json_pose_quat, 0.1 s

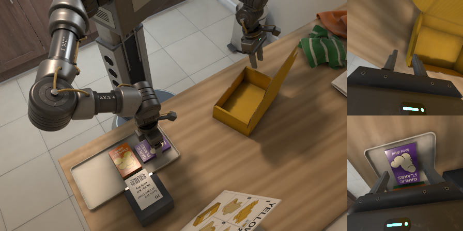R 394 -365 905, -1 0 -100, 94 -33 0, 90. L 521 142 968, 34 1 -94, 4 -100 0, 40. Base. Camera 789 -678 1825, -37 41 -83, 79 61 -5
{"right": {"position": [0.394, -0.365, 0.905], "rotation": [0.000, -0.816, -0.579, 0.003], "gripper": 0.090}, "left": {"position": [0.521, 0.142, 0.968], "rotation": [0.004, -0.985, -0.018, -0.173], "gripper": 0.040}, "base": [0.000, 0.000, 0.000]}

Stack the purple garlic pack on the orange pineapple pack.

{"right": {"position": [0.393, -0.365, 0.884], "rotation": [-0.001, -0.816, -0.579, 0.001]}}
